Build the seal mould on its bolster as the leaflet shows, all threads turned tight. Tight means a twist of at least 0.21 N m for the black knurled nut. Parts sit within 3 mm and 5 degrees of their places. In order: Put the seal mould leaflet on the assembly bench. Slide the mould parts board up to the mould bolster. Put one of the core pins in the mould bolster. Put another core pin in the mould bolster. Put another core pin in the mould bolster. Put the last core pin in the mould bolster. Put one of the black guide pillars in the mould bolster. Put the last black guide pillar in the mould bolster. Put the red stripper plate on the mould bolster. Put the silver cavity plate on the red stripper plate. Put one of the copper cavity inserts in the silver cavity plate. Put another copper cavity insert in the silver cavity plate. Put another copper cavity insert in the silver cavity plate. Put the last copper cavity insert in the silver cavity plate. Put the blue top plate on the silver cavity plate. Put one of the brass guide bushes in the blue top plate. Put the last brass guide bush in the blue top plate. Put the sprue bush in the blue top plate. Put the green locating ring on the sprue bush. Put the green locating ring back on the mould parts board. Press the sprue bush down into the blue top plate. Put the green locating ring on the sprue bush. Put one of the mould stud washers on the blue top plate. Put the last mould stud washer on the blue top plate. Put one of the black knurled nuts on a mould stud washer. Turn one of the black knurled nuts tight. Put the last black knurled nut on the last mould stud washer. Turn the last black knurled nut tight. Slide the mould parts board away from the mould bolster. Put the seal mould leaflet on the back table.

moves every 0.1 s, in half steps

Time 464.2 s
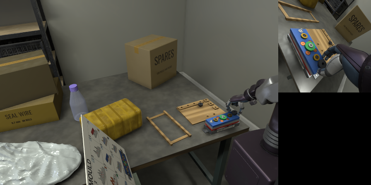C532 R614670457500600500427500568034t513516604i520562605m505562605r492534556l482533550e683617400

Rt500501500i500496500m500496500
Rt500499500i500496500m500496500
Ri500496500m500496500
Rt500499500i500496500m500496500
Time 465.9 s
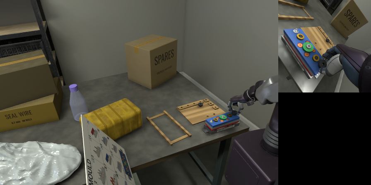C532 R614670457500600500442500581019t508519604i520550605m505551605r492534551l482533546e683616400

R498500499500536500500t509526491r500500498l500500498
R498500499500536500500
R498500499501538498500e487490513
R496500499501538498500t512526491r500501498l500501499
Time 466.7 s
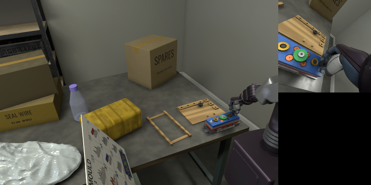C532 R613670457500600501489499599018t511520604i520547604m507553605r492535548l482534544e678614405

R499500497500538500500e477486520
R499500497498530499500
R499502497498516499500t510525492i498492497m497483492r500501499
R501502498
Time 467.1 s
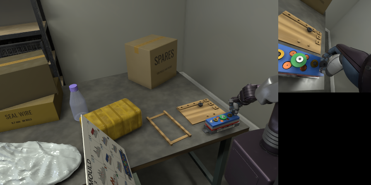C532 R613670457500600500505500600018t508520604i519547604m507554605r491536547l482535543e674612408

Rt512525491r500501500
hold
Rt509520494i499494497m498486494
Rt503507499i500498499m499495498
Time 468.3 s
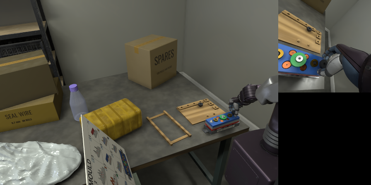C532 R613670457500600500506500600037t512514605i520564605m506564605r492535551l481533547e674612409

R498498499i500498500r500498503l501500501
Rr500499503l501500501
Rl500500501
Rl500500501
R499498497500486500500r500500501l500500501
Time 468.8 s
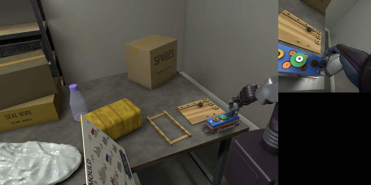C532 R613670457500600500505500600035t512516604i520563605m506564605r492533554l482533549e674612409

R501498498500462500500
R503498499500444500500r500501501
R503498499500438500500
R501498498502436501500
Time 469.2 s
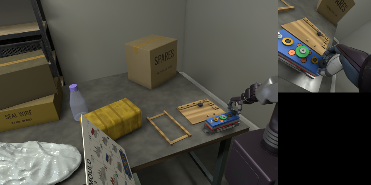C532 R614670457500600500467500594035t512516604i520563605m506564605r492534555l482533550e680615403

R498498499502436501500e518506479
R498498499500438500500
R498498499500436500500
R498500499500450500500t500504500i500496500m500495500
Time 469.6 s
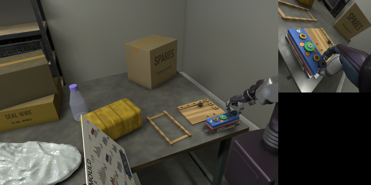C532 R614670457500600500429500571035t512516604i520563605m506563605r492534555l482533550e683616400

R500500500502474501500
R499498497t500504500i500496500m500495499
Rt500499500i500496500m500495500
Ri500496500m500495500
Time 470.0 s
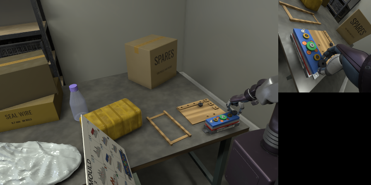C532 R614670457499600501425499566027t512517604i520557605m505556605r492534555l482533550e683617400

Ri500496500m500495500
R498500499i500496500m500495500
Ri500496500m500497500
Ri500496500m500501500
Ri500496500m500501499
Rt501507499i499498499m500496498
Rt502519496i498493497m499490496r500500498l501500499
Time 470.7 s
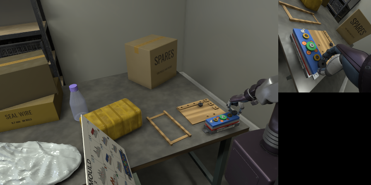C532 R614670457500600500425499566022t512518604i520552605m506553605r492534555l482533550e683617400

Rt502520495i498492497m499489496l501500498
Rt502522494i499490497m499489496r500500498
R498498499500508500500t502523493i499489496m500488495r500500498l500500498
R498500499500520500500r500500498l500500498
R499500497501532498500r500500498
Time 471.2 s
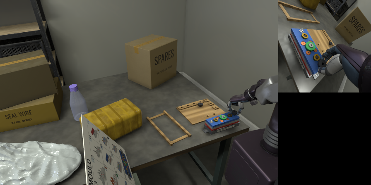C532 R614670457499600500428499569020t512519604i521551605m505552605r492534552l482533547e683616400

R497500497499536497500m499489495r500500498l500501498
R497500497500536500500t504524492i497489496m499488494r500500498
R496500499500536500500t507527490i497488495m499486493r500500498l500501498e494490506
R496500499500536500500t509530489i497487495m499484492r500500498
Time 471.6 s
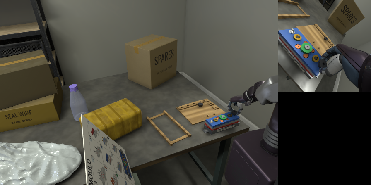C532 R614670457500600500450500586019t507520604i520550604m506552605r492534550l482534545e682615401

R494500498500536500500t510531488i497486495m498483492r500501498l500501498
R494500498500538500500t512531488
R495500496500536500500t514532487i498488495m496483491
R494500498500536500500
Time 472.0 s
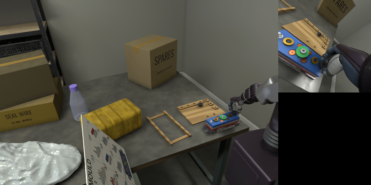C532 R614670457500600500473500596017t503521603i520549604m506552605r492535548l482535543e679614404

R494500498500536500500t518531488m498482491r500501499
R492500497500538500500t520531488e476486521
R490500499500538500500
R490500499500530500500t522531487m497481490
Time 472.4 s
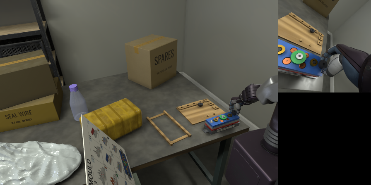C532 R614670457500600501499499600016t501522603i521548604m508552605r492536547l482535543e675612408

hold
Rt525532486
hold
hold
Rt514517497i498494498m499490496
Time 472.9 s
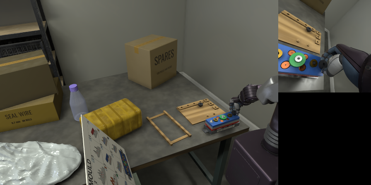C532 R614670457500600501505499600016t501522603i521548604m506552605r492536547l482535543e674611409

Rt499500500i500499500m500499500
Rt500498500i500502500m500502500
R491500497t502496500i501504500m500504500
Rt507492501i501513501m500510500r500500501l500500501
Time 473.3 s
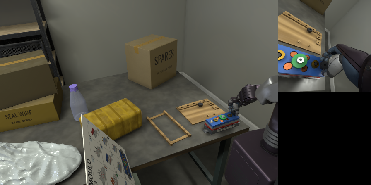C532 R612670457500600501505499600022t500518603i521549604m506555606r492536547l482535543e673611409

Rt510493501i500512501m500510499r500497503l501497503
Rt509498502i499509501m499506500r500499505l500499503
Ri498504500r500499503l501498503
Rt504503500i499502500r500500502l500500504
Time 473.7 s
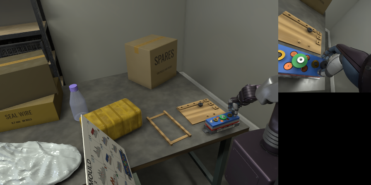C532 R612670457500600501506499600037t510513604i521561605m505564605r492534551l482533546e673611409

Rt502502500m500499500r500500502
Ri500501500
Rr500500502l500500501
Rt501500500l500500501
R501498498500496500500r500500502
R505498497498476499500
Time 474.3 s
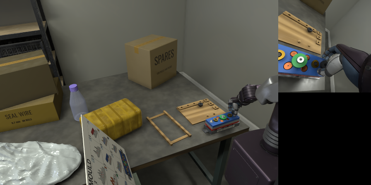C532 R613670457500600501505499600035t512515604i520563605m505563605r492534554l482533550e674611409

R507498498498452499500
R507498498500440500500
R503498499502436501500
R498498499500436500500e523506474
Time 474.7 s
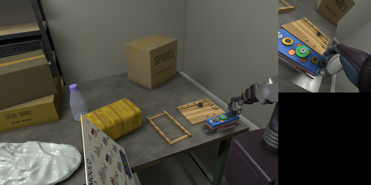C532 R614670457500600500467500594035t513515604i520563605m505563605r492534555l482533550e681615403

R498498499500436500500
R499498497500438500500
R497498497502442501500t500505500i500496500m500495500
R496498499502462501500
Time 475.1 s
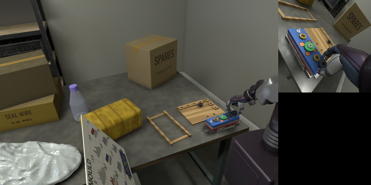C532 R614670456500600500434500575035t513515604i520563605m505563605r492534555l482533550e683616400

R498500499500484500500i500496500m500495500
Rt500499500i500496500m500495500
Ri500496500m500495500
Ri500496500m500495500
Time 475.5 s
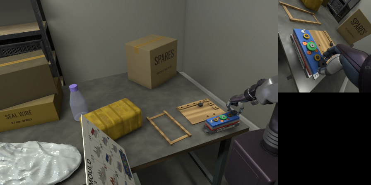C532 R614670456500600500425500566027t513517605i520557605m505555605r492534555l482533550e683616400

Ri500496500m500494500
Ri500496500m500494500
Ri500496500m500500499
Ri500496500
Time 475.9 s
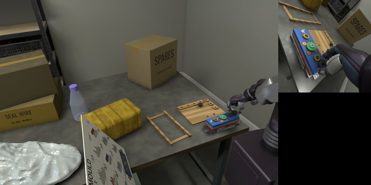C532 R613670457500600500425500566024t513516605i520552605m505552606r492534555l482533550e683616400

Ri500495500
Rt500508499i499497499m500496499
Rt501520495i498492496m499490496r500500498l500500498
Rt502526492i498489495m499487495l501500498
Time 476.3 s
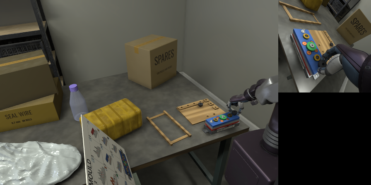C532 R614670456500600500425500566020t513519604i520550605m505552605r492534555l482533549e683616400

Rt503528491i498487495m499486494r500500497
R498498499500514500500t503527490m500486493l501500498
R498498499500528500500t503528490i497487495m500485493r500500498
R496500499501536498500r500500498l500500498
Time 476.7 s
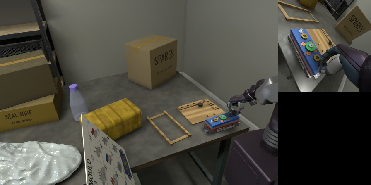C532 R614670456500600500432500573018t512520604i521549605m507552605r492534552l483533547e683616400

R496500499501536498500r500500498l500500498e494488504
R496500499500536500500t506532487i497487494m497482491r500500498
R496500499500536500500t509535485i496486494m497480490r499500498l500500498
R496500499500536500500t511538482i496485493m496479488r499501498
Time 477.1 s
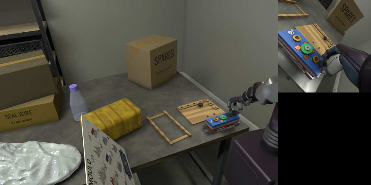C532 R613670456500600500450500586017t507520604i521547604m507553605r492534550l482533545e681614401

R498500499500538500500t513538482m497478488l500501499
R497500501500538500500t516538482r500501499l500501499
R496500501500538500500i496488494m497477487r500501499
R496500501500538500500t519538482l500501499
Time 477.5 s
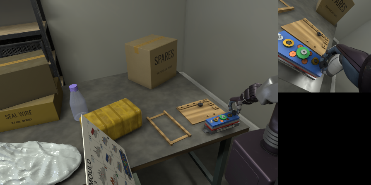C532 R613670456500600500477500597016t502521603i520545604m507554606r492535548l482534543e679613404

R496500501500538500500e477484520
R497500501500538500500t522538481r500501499
R497500501500534500500
R498500499500524500500t524539480
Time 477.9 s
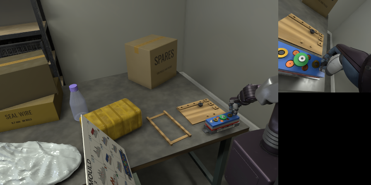C532 R612670457500600501498499600013t510523604i517544603m505553606r492536547l482535543e674611409

Rt499524487i500487494m499478489
Rt494511496i500486494
Rt492505499m499481491
Rt492508496i498486493m498479489
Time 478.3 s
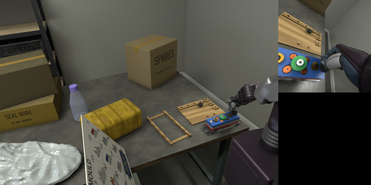C532 R612670458500600501506499600000t526548595i518540602m506549605r492536547l482535543e673610409

Rt492511494m498478488
Ri497487494m498478488
R499500489t491510495i497489495m498479489r500501499
Rt490502500i498493497m498483492r500501498l500501499
Rt488495504i499498498m499487494
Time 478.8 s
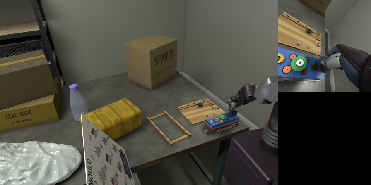C532 R612669458500600502506499600000t525546596i516539603m506548607r492537546l481536542e673610409

Rt488487507i500502499m499491496r500501498l500501499
R499498497500500500500t490482508i502504501m498493498r500501500
Rm498493497r500499502l501499502
Rt490485505r500499504l501498503
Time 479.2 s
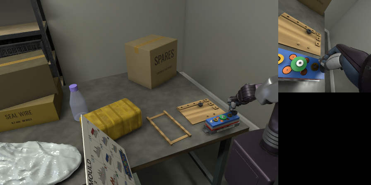C532 R612669458500600502507498600000t525541600i517540603m506549607r492536546l482536542e673610410

Ri500504502r500498504l501498503
Rl500499502
R500496494t491486504i499507503m500495498l500500501
R501488490t491481504i500514503m500503498r500500502l500499503
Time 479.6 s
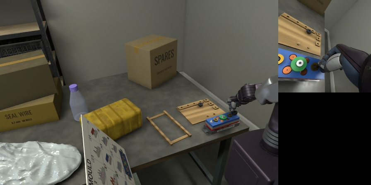C532 R612669458500600502507498600003t520531603i517545605m506549607r492535550l482534545e672610410

R502482488t493479503i500521502m500511499r500500503l500499503
R502480488t496484501i501519500m500513498r500499503l500500503
R501484492t498491500m499511498r500500502l500500502
Rt498497500i501505499m499505499r500500502
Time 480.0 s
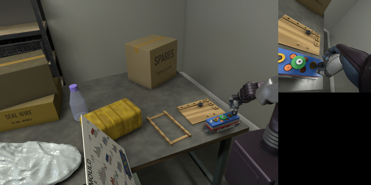C532 R612666456500600502506498600038t515514604i518565605m505563605r492534553l482533549e674609408

Ri501501500m500501500l500500501
Rt499501500i501499500r500500502
R499500497i501499500
R499498497t499501500i501499500r500499501l501499501
R499494497500494500500
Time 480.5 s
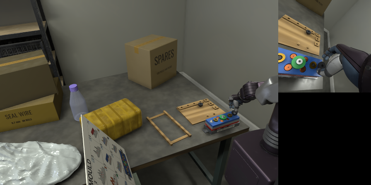C532 R612665456500600501506499600037t513515604i519564605m506563605r492534555l482533550e674609408

R500488500500486500500
R500490500501476498500t499501500i501499500
R501494498501468498500
R501498498500464500500
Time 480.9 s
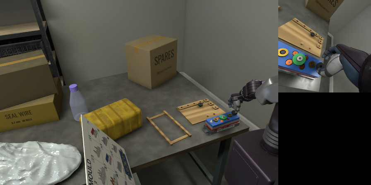C532 R613664456500600501487499599036t512515604i520563605m506563605r492533555l482533550e677610405

R500498500500462500500
R500498500500462500500
R501498498500462500500e517504480
R501498498500462500500
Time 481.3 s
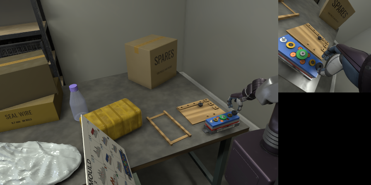C532 R613664456500600501461499592035t512515604i520563605m506563605r492533555l482533550e681612402

R501500498498462499500
R500500500498462499500
R500500500500462500500
R501498498500460500500
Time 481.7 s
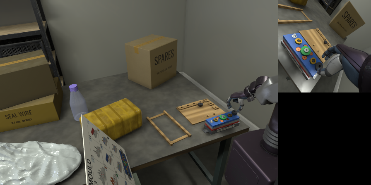C532 R613664456500600500437499578035t512515604i520563605m506563605r492533555l482533550e682613400

R501500498500460500500
R500500500500462500500
R500500500501462498500
R500500500501462498500
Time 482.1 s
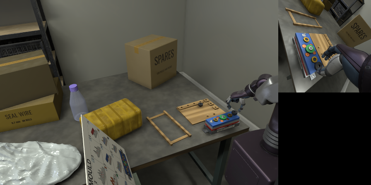C532 R614664456500600500418500558035t512515604i520563605m506563605r492533555l482533550e683615400

R498500499500462500500
R499500497500464500500e492502510
R501500498500468500500
R501506498501478498500
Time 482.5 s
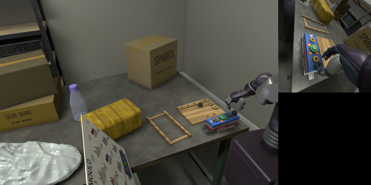C532 R614664456500600500407500537035t512515604i520563605m506563605r492533555l482533550e682616402

R500512500501486498500
R500508500
hold
R499500497
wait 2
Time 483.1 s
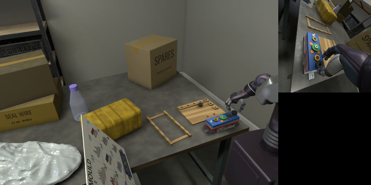C532 R614666456500600500406500533035t512515604i520563605m506563605r492533555l482533550e681617402

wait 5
R499506497
R501514498
R500520500
R500518500
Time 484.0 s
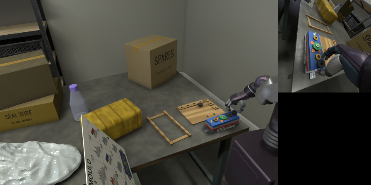C532 R614668456500600500406500533035t512515604i520563605m506563605r492533555l482533550e681618403

hold
hold
hold
R498502499500522500500
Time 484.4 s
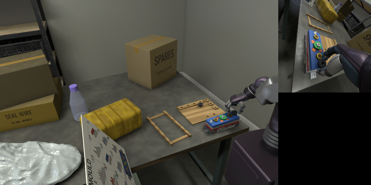C532 R614670456500600500406500533035t512515604i520563605m506563605r492533555l482533550e681618403

R498502499500544500500
R498502499500554500500e509486484
R498500499500550500500t500504500i499495500m500495500
R496498499500532500500i500495500
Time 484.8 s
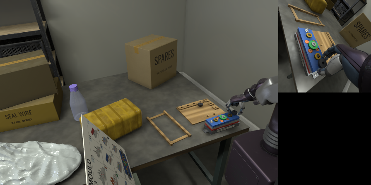C532 R614670457500600500419500559035t512515604i520563605m506563605r492533555l482533550e683616400

R499498497500514500500t500504500i500495500m500495500
R498498499t500504500i500495500m500495500
Rt500499500i500495500m500495500
Ri500495500m500495500
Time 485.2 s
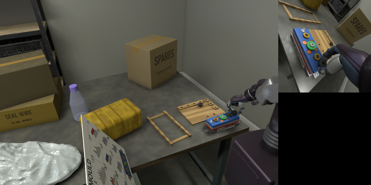C532 R614670456500600500425500567024t512518604i520555605m506555605r492533555l482533550e683616400

Ri500495500m500495500
Rt500501500i500499500m500499500
Rt502516497i499493498m499493497r500500499l500500499
Rt503531490i498487494m499487493r500500498l500500498
R499500497500502500500t505538483i497481492m499482490r500500497
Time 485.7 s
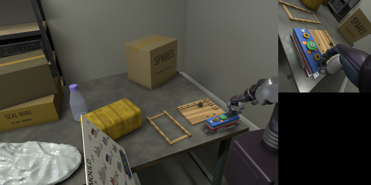C532 R614670456500600500425500567020t513520604i520552605m505553605r492533554l482533549e683616400

R499500497500514500500t504536483l501500498
R499500497500528500500t503537483i496481492m498481490r500500498l501500498
R497500497500534500500r500500498
R497500497500536500500m497480490r500500498l500500498
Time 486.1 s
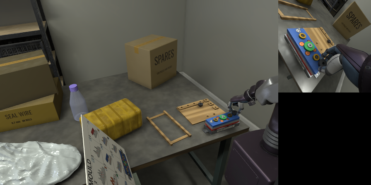C532 R614670456500600500437500578017t511521604i524549604m503553605r492533552l483533547e683615400

R498500499500536500500t505530488i494488495m501483492r500500498l500500498
R496500499500536500500i493487495r500500498
R494500498500536500500t507533485i493485493m500482491r500500498l500501498e491486509
R496500499500536500500t510535484i495483492m502480490
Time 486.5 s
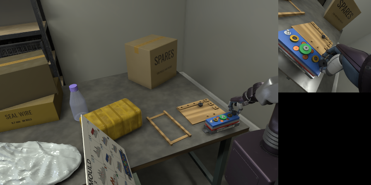C532 R614670456500600500459500591017t507522604i521550605m503553605r492533549l483533545e681614401

R496500499500536500500t512536483m501479489r499501499
R494500498500536500500i495482492l500501499
R494500500500536500500t514536483
R492500499500536500500t515536482m502479488r500501499
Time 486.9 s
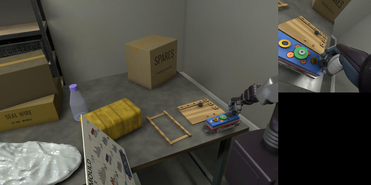C532 R614670456500600500484500599013t504523603i525545604m502552605r492534548l482534543e678612405

R490500499500536500500
R490500499498534499500t518536482i492486492m501479488r500501499l500501499
R492500499498522499500
Rt523536482i493486492m500477487r500501499
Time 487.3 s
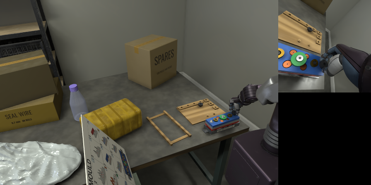C532 R613670457500600500505500600013t500524602i521545604m505554606r492535547l482535542e674611409

hold
Rt525536481i496487493r500501500
Ri495486492
Rt514520495i496493497m500487495
